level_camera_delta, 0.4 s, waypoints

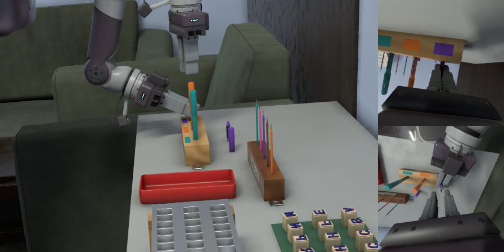R -17 301 1343, 0 100 0, -36 0 93, 20. L -16 398 1342, 89 43 -14, 15 1 99, 9. Base. Camera 466, -2 31 95, 100 6 0

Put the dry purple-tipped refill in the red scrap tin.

R500536501500500500500 L500500500500500500491
